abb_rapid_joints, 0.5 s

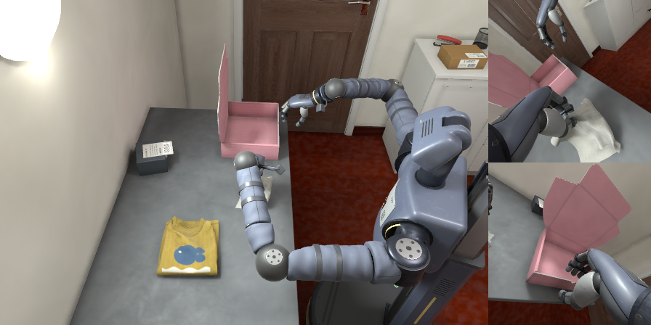R joints 92 70 -70 122 65 -78 51, 524 -287 964, 17 0 -99, 99 1 17, 39, tips 15 20 124, 21 74 125, 4 74 125, -13 75 122, -28 76 109. L joints 86 26 -75 85 102 -65 -26, 557 -12 898, 1 -7 -100, -15 99 -8, 0, tips 17 -42 123, 22 -56 126, 4 -53 125, -13 -49 122, -28 -51 110. Torso joints 530. Base. Camera 255 853 1879, 27 -66 -70, -92 -39 1
T_ROB_R: MoveAbsJ [91.5,70.4,-70.1,122.2,65.4,-77.9,51.4], vmax, fine, tool0;
T_ROB_R: g_MoveTo 39.3;
T_ROB_R: Set_thumb [14.6,19.6,124.3];
T_ROB_R: Set_index [21.2,73.9,125.1];
T_ROB_R: Set_middle [3.7,74.0,125.3];
T_ROB_R: Set_ring [-12.6,74.8,121.5];
T_ROB_R: Set_little [-28.0,76.3,109.4];
T_ROB_L: MoveAbsJ [86.4,26.0,-75.1,84.6,102.3,-65.0,-25.6], vmax, fine, tool0;
T_ROB_L: g_MoveTo 0.0;
T_ROB_L: Set_thumb [16.8,-41.6,122.9];
T_ROB_L: Set_index [21.6,-55.7,125.7];
T_ROB_L: Set_middle [3.8,-53.1,124.7];
T_ROB_L: Set_ring [-12.8,-49.0,121.8];
T_ROB_L: Set_little [-27.9,-50.8,109.5];
Set_torso [530.4];
Set_base [0.0,0.0,0.0];

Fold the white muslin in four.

T_ROB_R: MoveAbsJ [91.6,70.3,-70.1,122.2,65.5,-78.0,51.4], vmax, fine, tool0;
T_ROB_R: g_MoveTo 39.2;
T_ROB_R: Set_thumb [14.7,19.6,124.4];
T_ROB_R: Set_index [21.1,73.0,125.1];
T_ROB_R: Set_middle [3.7,73.2,125.3];
T_ROB_R: Set_ring [-12.6,74.7,121.5];
T_ROB_R: Set_little [-28.0,76.5,109.4];
T_ROB_L: MoveAbsJ [88.6,24.1,-72.0,81.5,104.5,-66.7,-25.9], vmax, fine, tool0;
T_ROB_L: Set_thumb [17.0,-55.8,117.4];
T_ROB_L: Set_index [20.3,-43.5,120.9];
T_ROB_L: Set_middle [4.2,-49.5,122.8];
T_ROB_L: Set_ring [-12.8,-49.8,121.8];
T_ROB_L: Set_little [-27.8,-51.1,109.5];
